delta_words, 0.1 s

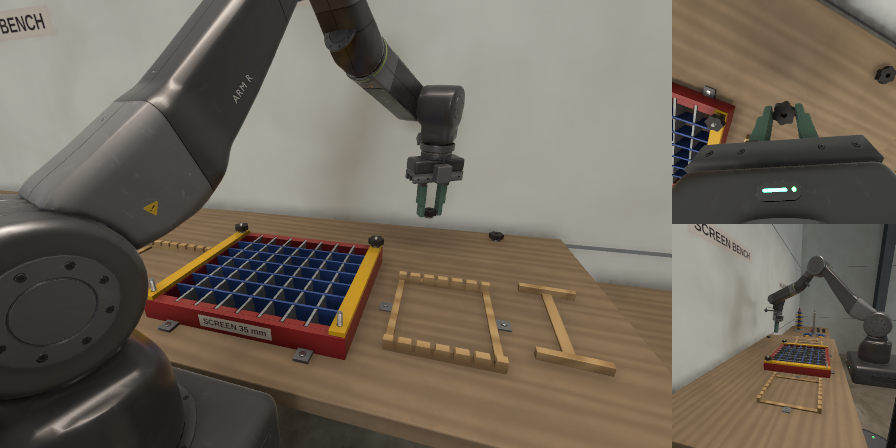R 207 237 690, -1 100 8, 98 0 20, 31. Base. Camera 345, -1 36 93, 100 2 0

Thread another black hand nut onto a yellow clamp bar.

R left 37 down 1 near 56 tipnear 1 ccw 20 close 31 B500500500
